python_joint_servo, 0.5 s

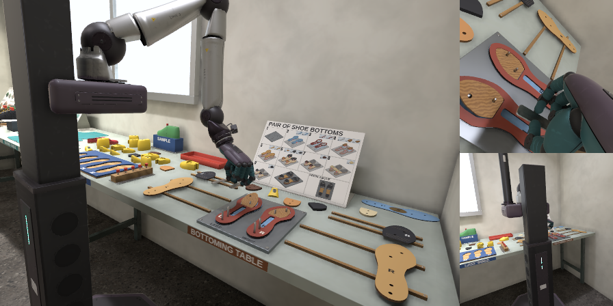R joints 32 63 -11 117 41 -30 6, 309 -330 94, -6 -1 -100, 12 -99 0, 4, tips 17 33 106, 19 58 108, 7 45 64, -10 42 57, -21 41 52. Torso joints 853. Base. Camera -324 -771 378, 77 59 -23, 62 -78 7
arm.servo_j([0.559, 1.100, -0.196, 2.036, 0.710, -0.516, 0.112])
arm.gripper.move(0.004)
arm.move_thumb(0.017, 0.033, 0.106)
arm.move_index(0.019, 0.058, 0.108)
arm.move_middle(0.007, 0.045, 0.064)
arm.move_ring(-0.010, 0.042, 0.057)
arm.move_little(-0.021, 0.041, 0.052)
torso.move(0.853)
base.move(0.000, 0.000, 0.000)

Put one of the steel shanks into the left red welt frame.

arm.servo_j([0.579, 1.194, -0.199, 1.957, 0.734, -0.516, 0.128])
arm.gripper.move(0.000)
arm.move_thumb(0.018, 0.035, 0.105)
arm.move_index(0.019, 0.054, 0.106)
arm.move_ring(-0.010, 0.043, 0.057)
arm.move_little(-0.021, 0.042, 0.052)
